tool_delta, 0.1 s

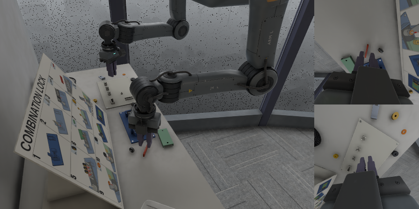R -212 505 931, 0 100 0, 50 0 87, 11. L -32 544 513, 0 100 0, -97 0 25, 19. Base. Camera 595, 1 60 80, 100 -2 0

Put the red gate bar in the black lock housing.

L500500511500500500500 B500500500
